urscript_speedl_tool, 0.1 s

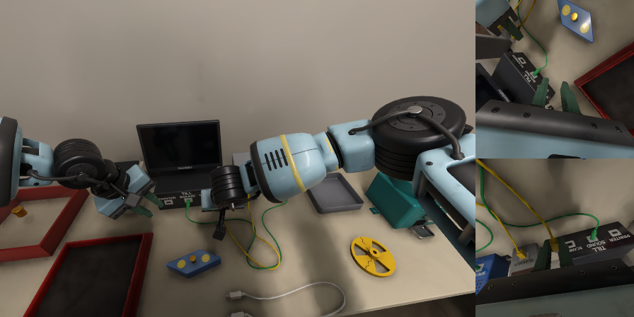R -52 477 366, -16 89 43, -98 -9 -17, 15. L -220 413 315, 29 93 24, -70 38 -60, 25. Base. Camera 557, 0 62 78, 100 0 0

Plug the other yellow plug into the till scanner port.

speedl(in_tool([-0.002, -0.016, 0.006, 0.21, 0.03, -0.04]), a=5) # right
rq_move(255) # right
speedl(in_tool([0.000, 0.000, 0.000, 0.00, 0.00, 0.00]), a=5) # left
rq_move(197) # left
set_base([0.000, 0.000, 0.00])
